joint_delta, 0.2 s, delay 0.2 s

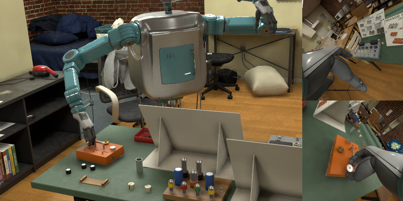R joints -49 54 32 99 81 -35 -28, 277 -547 64, 0 -1 -100, 100 9 0, 29, tips 15 25 124, 24 69 125, 7 70 126. L joints 82 58 -28 119 76 -115 45, 415 315 492, 0 0 -100, -100 0 0, 96, tips 15 12 123, 21 -106 124, 4 -106 125. Torso joints 388. Base. Camera 1996 -953 807, -88 37 -31, 41 91 -6

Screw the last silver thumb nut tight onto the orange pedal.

R505502495494510498486499t500500500i500500501m500497499 B500500500
